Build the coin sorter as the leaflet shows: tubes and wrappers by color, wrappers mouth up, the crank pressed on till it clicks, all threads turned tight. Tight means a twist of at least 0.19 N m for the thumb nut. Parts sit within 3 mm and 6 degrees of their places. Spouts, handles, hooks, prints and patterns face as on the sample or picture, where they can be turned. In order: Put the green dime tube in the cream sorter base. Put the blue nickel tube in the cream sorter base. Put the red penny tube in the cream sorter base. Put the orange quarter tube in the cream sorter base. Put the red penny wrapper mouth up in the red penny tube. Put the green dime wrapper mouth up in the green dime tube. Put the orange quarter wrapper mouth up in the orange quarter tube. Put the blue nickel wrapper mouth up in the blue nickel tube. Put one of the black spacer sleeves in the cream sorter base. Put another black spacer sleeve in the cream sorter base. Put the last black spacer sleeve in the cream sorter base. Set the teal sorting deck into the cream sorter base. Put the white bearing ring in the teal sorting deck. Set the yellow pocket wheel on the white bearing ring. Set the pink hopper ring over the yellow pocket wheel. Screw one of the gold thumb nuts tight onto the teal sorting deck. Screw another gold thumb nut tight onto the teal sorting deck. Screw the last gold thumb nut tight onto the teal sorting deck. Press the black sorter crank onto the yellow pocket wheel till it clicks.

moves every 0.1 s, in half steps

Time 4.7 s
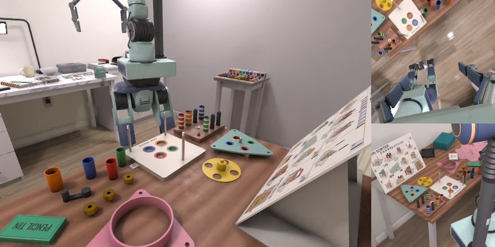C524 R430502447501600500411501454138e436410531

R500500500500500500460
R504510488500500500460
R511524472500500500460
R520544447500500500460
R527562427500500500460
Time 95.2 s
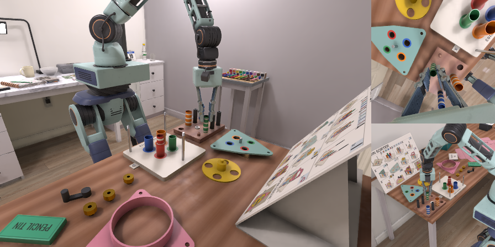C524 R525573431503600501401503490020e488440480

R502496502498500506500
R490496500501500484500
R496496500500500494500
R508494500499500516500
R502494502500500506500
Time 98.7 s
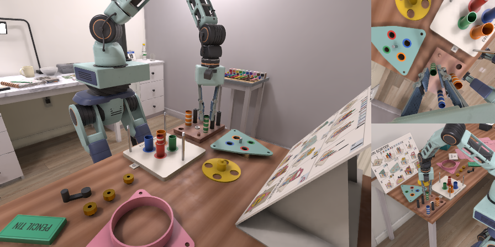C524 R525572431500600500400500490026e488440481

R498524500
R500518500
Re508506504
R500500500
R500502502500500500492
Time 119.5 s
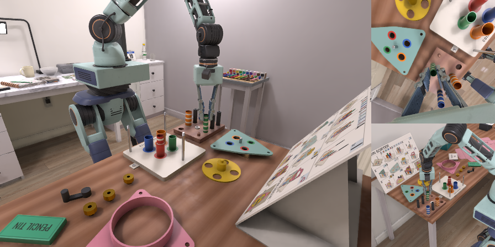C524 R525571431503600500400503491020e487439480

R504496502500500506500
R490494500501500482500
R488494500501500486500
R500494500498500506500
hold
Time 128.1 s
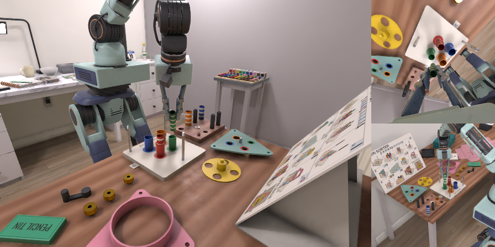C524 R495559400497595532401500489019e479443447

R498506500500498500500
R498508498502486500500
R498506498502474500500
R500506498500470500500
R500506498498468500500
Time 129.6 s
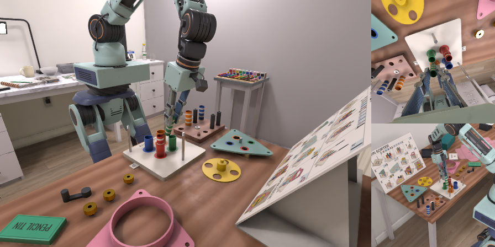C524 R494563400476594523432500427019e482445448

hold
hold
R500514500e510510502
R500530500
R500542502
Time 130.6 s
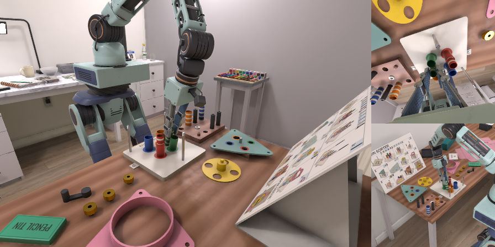C524 R494573400476594523432500426019e486451446

R502502498500500500500
hold
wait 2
R500500500500500500500
hold
hold
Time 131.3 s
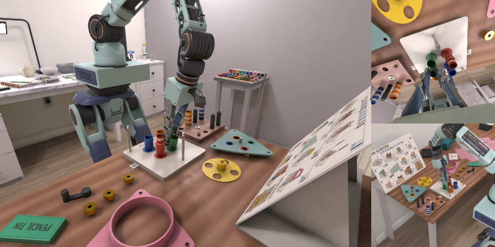C524 R494573400476594523432501426019e486451446

hold
R500500500500500500510
hold
hold
hold
hold
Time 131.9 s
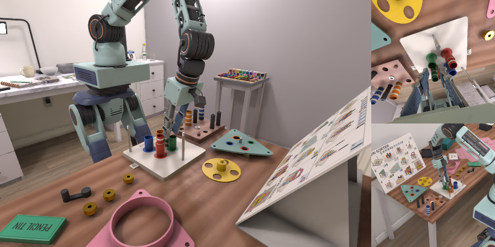C524 R494573400476594523432501426030e486451446

R500488500
R500468500498500500513
R505446514496506498500
R514432539494518494500
R523442565490530492500
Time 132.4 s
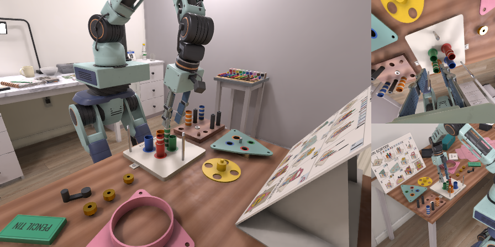C524 R494565402478595522430500429042e482443452

R532464587484542489500
R536484600482548489500
R536492604482550491500e472450593
R538496604480550493500e474460597
R538498604478548493500e474468597
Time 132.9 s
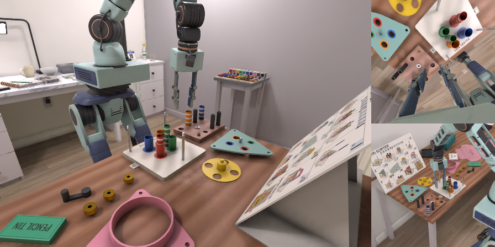C524 R504558430496599511406500467043e473427475

R530510589482542495500
R523528571486534497500
R516536543492522500500
R507530518
R500518504500502500500
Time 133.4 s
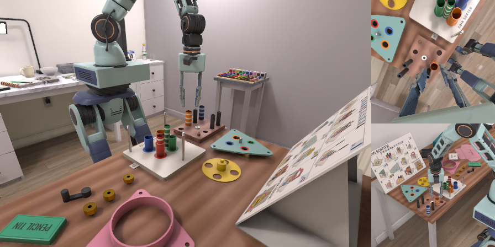C524 R509564446500600500400500493043e474427489

hold
R500502500
hold
R500500498500500500494
R494496490
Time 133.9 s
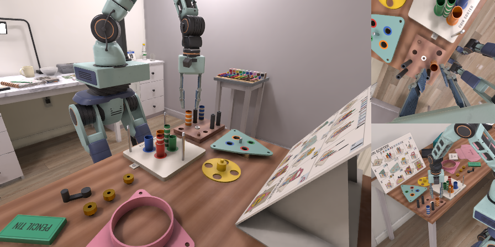C524 R509565446500600500400500493043e474428489

R487492473
R476486449500498500500
R465482428
R458478414500496500500
R454478406
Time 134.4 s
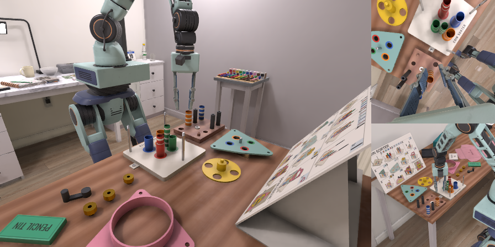C524 R502561431500600500400500491036e472426480

R454480404500496500500
R454486404e498508450
R458498414500498500500e506516452
R465512428500498500500
R478520453
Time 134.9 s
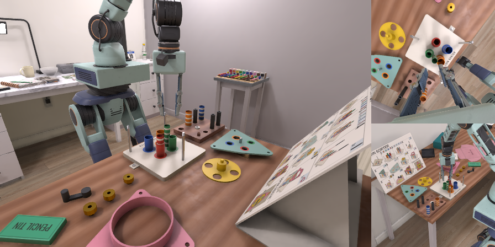C524 R491559407501600501401501489037e472428466

R489524480
R498518496
hold
hold
R500502500
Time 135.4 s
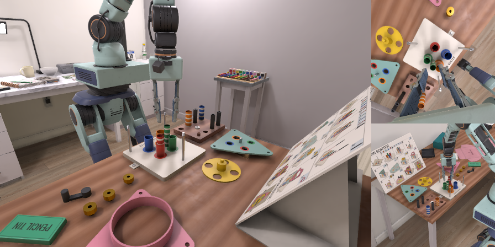C524 R489563404501600500401501489037e473430463

R500520500
R500536502
R502538502
R500528500
R500516500500500500500
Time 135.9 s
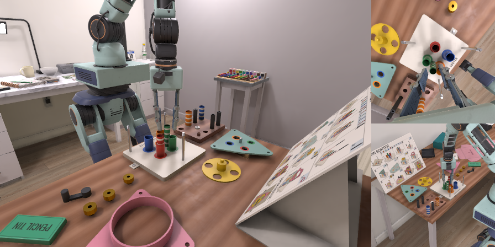C524 R490570405500600500401500489037e476434459

hold
hold
R500498500500500500482
hold
R500500500
hold
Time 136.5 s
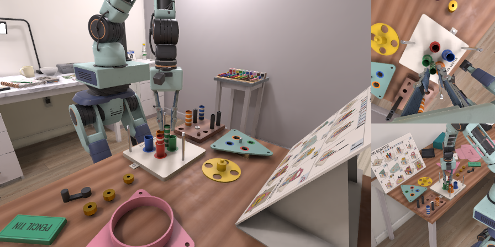C524 R490570405500600500401500489020e476434459

hold
R500500500500500500497
hold
hold
R500478500
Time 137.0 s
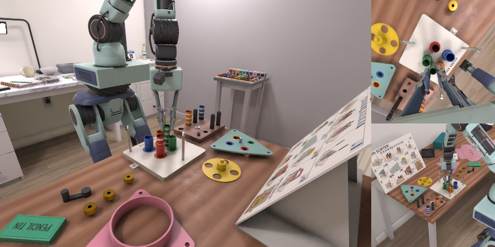C524 R490571405500600500401500489020e476434459

R500452500
R504422498
R508412492
R519444481
R527490471
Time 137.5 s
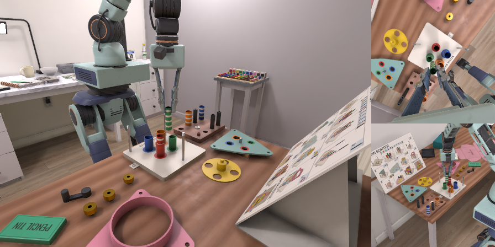C524 R491554403501600500401501489020e470427465

R521518477
R506524490
R500516498
hold
hold
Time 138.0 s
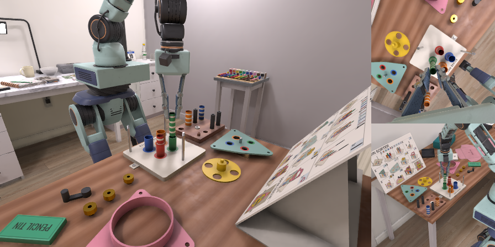C524 R494558400500600501401500489020e474431462

hold
hold
R500504502
R500508504500498500500
R500508502500486500500e506504500
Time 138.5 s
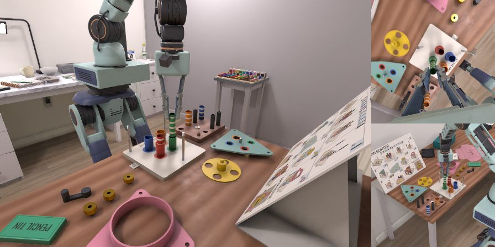C524 R494558400500600501401500487020e474431462

R500506498500474500500
R502506498500470500500
R500506498500468500500
R500506500500468500500
R500504500500468500500
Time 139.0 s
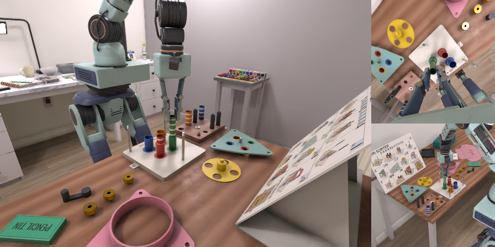C524 R494560400500600500409500459020e473431460

R500504500500468500500
R500502500500468500500
R500504500500468500500
R500504500500470500500
R500504500500470500500
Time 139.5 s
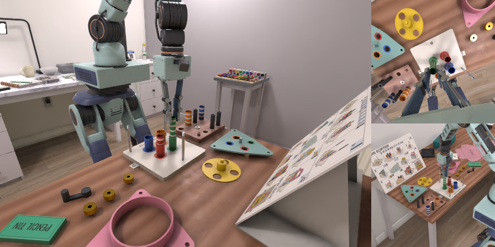C524 R494561400500600500425500434020e471430458

R500504500500470500500
R500504500500480500500
hold
hold
hold
R500514500
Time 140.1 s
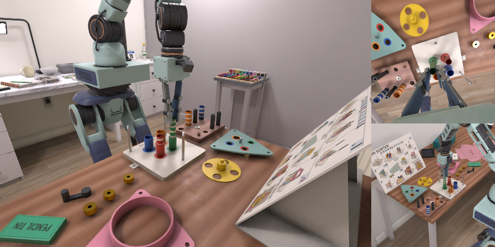C524 R494562400500600500433500426020e470430457

R500530500
R500542502
R500544500
R500536502
R500522500
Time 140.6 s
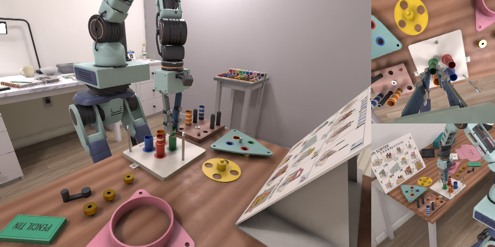C524 R494571400500600500433500426020e474435452

R500510500
hold
hold
R500500500
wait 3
R500500500500500500510
hold
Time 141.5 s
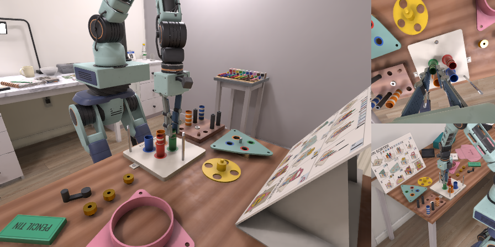C524 R494572400500600500433500426020e474435452

hold
hold
R502492500500500500513
R502468504500502500500
R507446520500510500500
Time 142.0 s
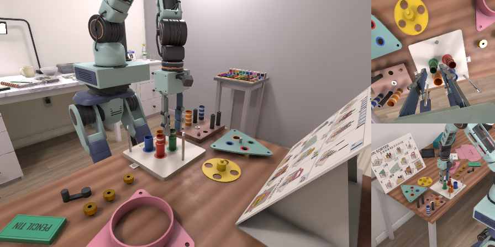C524 R495569400500600500433500426043e473434453

R518432555500526500500
R529438585500540500500
R534460605500550500500
R537484618500556500500
R539500622500556500500
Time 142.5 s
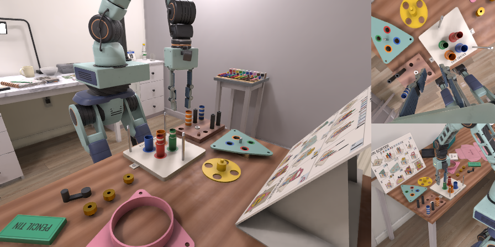C524 R501557423501600500410500456043e468424474

R537512614502554500500
R532526599502548500500
R523534573502536500500
R512534541502520500500e525518523
R505526514
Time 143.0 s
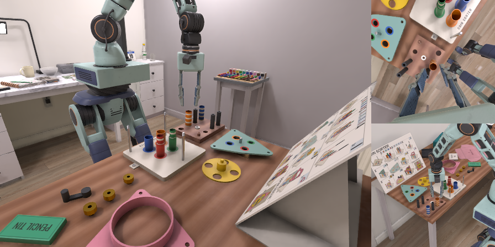C524 R508563446500600500400500492043e472426488

R502514504500502500500
R498504500
hold
hold
R498518498
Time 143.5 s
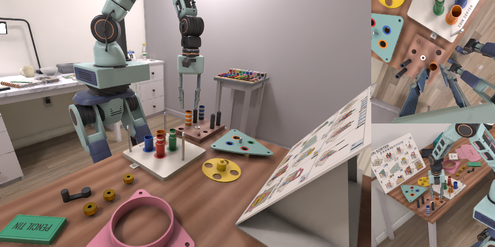C524 R508565447500600500400500493043e473427488

R496536498
R498538498
R498528500
R500516500
R500506500
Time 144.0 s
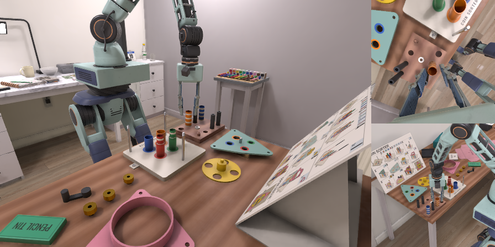C524 R508573447500600500400500493043e478431485

hold
R500500500502500500481
R500500500
hold
hold
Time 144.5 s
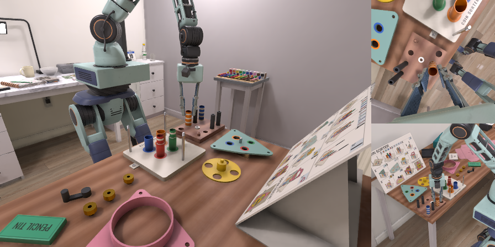C524 R508573446500600501400500493029e478431485

hold
hold
hold
hold
R500476500
R500448498
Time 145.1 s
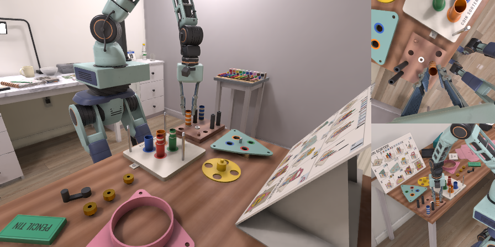C524 R508571446500600501400500493025e477430485

R494418490
R485402475
R468404451500500500500
R453420428
R442444410
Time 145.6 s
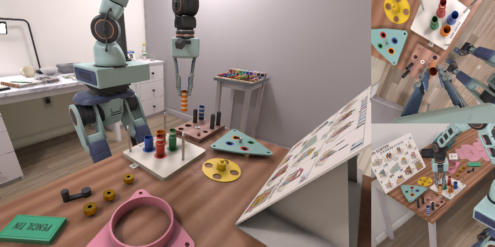C524 R502548437501600501400501493025e460419485

R434464399e484492463
R432490399e508504458
R436516403e524516451
R451546426
R468566455
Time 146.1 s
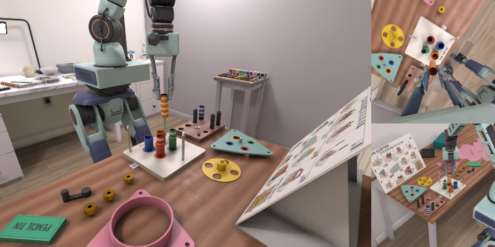C524 R487547413501600501400501493025e462421472

R485558481
R494540494
R500518500
hold
hold
